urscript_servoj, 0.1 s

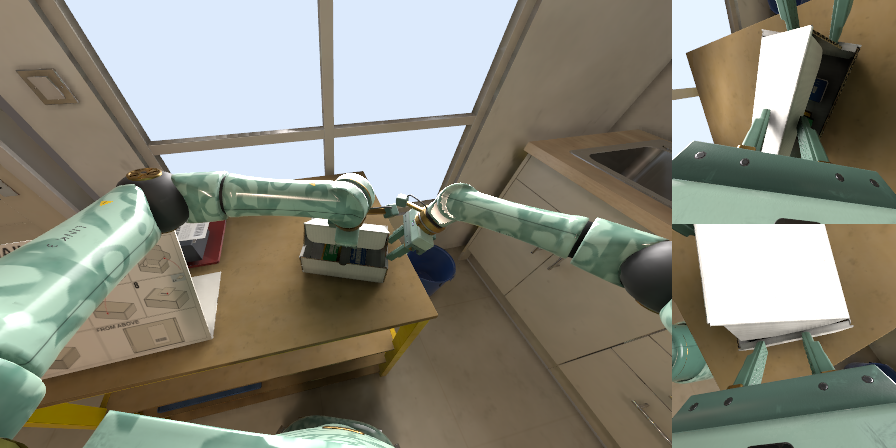R joints 79 33 -93 77 120 -63 -35, 540 -100 886, 2 51 -86, 100 -5 0, 49. L joints 85 16 -94 96 80 -95 20, 529 17 949, 45 -2 -89, -89 5 -45, 38. Torso joints 350. Base. Camera 139 9 1387, 69 8 -72, 11 -99 0
servoj([1.3777, 0.5702, -1.6199, 1.3408, 2.0951, -1.0986, -0.6162]) # right
rq_move(140) # right
servoj([1.4879, 0.2792, -1.6384, 1.6708, 1.4039, -1.6556, 0.3527]) # left
rq_move(166) # left
set_torso([0.350])
set_base([0.000, 0.000, 0.0000])

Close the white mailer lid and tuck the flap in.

servoj([1.3712, 0.5587, -1.6301, 1.3285, 2.0808, -1.0952, -0.6121]) # right
rq_move(139) # right
servoj([1.4401, 0.2969, -1.7009, 1.7635, 1.1872, -1.6605, 0.4893]) # left
rq_move(168) # left
set_base([0.000, 0.000, 0.0002])
